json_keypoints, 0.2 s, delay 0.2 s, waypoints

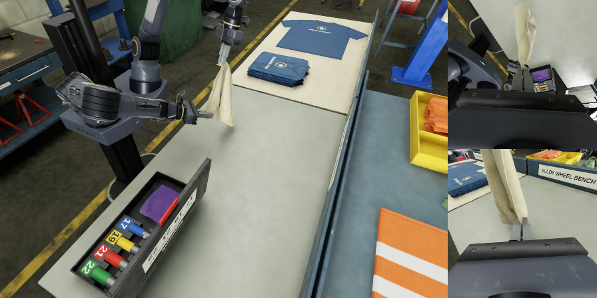R 474 74 162, 65 67 -37, 72 -69 2, 2. L 496 156 384, -14 -32 -94, 90 -44 2, 2. Base. Camera 926 -667 855, -32 61 -73, 89 45 -1
{"right": {"points": [396.4, -6.2, 205.9, 466.3, 81.5, 161.8, 482.1, 66.4, 162.3]}, "left": {"points": [512.4, 194.4, 496.3, 505.9, 150.6, 384.2, 485.9, 160.5, 383.7]}, "base": [0.0, 0.0, 0.000]}

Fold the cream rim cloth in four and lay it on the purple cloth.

{"right": {"points": [399.6, -49.8, 233.8, 441.1, 48.2, 177.5, 458.9, 39.1, 178.2]}, "left": {"points": [500.4, 188.2, 495.2, 494.3, 149.6, 381.4, 477.5, 160.3, 380.4]}, "base": [0.1, 0.2, 0.000]}
